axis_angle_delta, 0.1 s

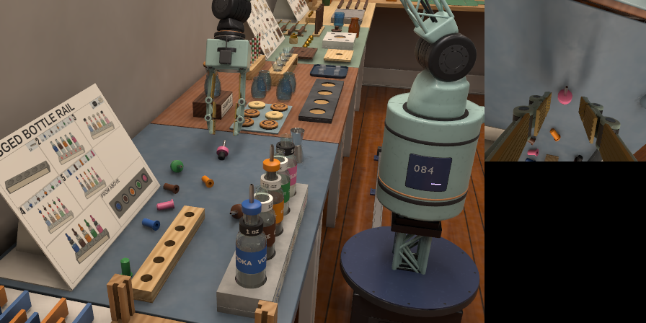R 359 -590 82, 42 5 -90, -13 99 0, 56. Base. Camera 1703 -175 665, -87 -23 -44, -26 97 0

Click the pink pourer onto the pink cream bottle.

position: 0.5 0.0 -1.1; rotation: -0.07 0.87 0.49 0.1
base: 0.0 0.0 0.0
